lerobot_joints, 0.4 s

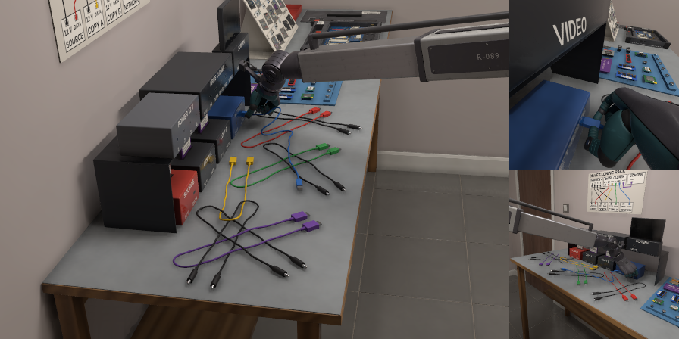R joints 18 76 310 -22 -43 89, 902 -296 23, 47 22 -85, 13 -98 -17, 0, tips 16 35 105, 19 58 104, 7 33 70, -8 29 64, -17 31 56. Torso joints 697. Base. Camera 150 1337 777, 37 -81 -46, -92 -39 -4
{"j1.pos": 17.6, "j2.pos": 76.0, "j3.pos": 310.0, "j4.pos": -22.2, "j5.pos": -42.7, "j6.pos": 89.1, "grip.pos": 0, "thumb_x.pos": 16.0, "thumb_y.pos": 35.4, "thumb_z.pos": 104.9, "index_x.pos": 19.0, "index_y.pos": 57.7, "index_z.pos": 103.6, "middle_x.pos": 6.6, "middle_y.pos": 32.8, "middle_z.pos": 70.1, "ring_x.pos": -7.7, "ring_y.pos": 28.8, "ring_z.pos": 64.0, "little_x.pos": -16.6, "little_y.pos": 31.3, "little_z.pos": 56.1, "t1.pos": 696.6, "forward.pos": 0.0, "left.pos": 0.0, "turn_left.pos": 0.0}

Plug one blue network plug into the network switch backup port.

{"j1.pos": 17.3, "j2.pos": 76.0, "j3.pos": 317.7, "j4.pos": -21.9, "j5.pos": -42.4, "j6.pos": 89.6, "grip.pos": 0, "thumb_x.pos": 20.6, "thumb_y.pos": 56.2, "thumb_z.pos": 90.2, "index_x.pos": 23.1, "index_y.pos": 39.0, "index_z.pos": 89.9, "middle_x.pos": 6.6, "middle_y.pos": 32.3, "middle_z.pos": 70.0, "ring_x.pos": -8.1, "ring_y.pos": 29.0, "ring_z.pos": 63.2, "little_x.pos": -16.0, "little_y.pos": 30.8, "little_z.pos": 57.7, "t1.pos": 696.6, "forward.pos": 0.1, "left.pos": 0.0, "turn_left.pos": 0.0}
